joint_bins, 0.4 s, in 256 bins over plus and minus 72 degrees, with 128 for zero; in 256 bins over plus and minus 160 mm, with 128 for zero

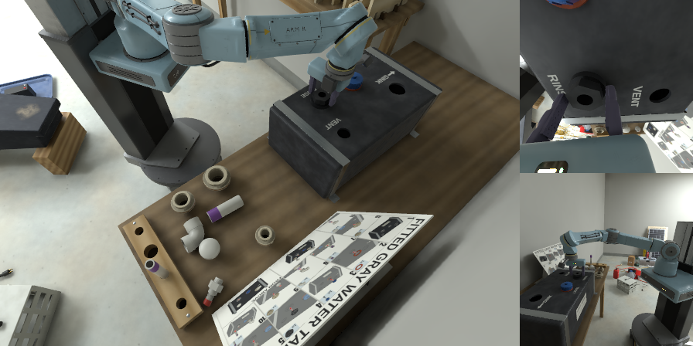R joints 37 80 85 68 136 -108 -2, 700 -74 197, 0 0 -100, 93 -37 0, 58. Torso joints 527. Camera 732 -648 729, -20 47 -86, 93 37 -1

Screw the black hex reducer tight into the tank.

126 138 145 130 122 111 61 205 128
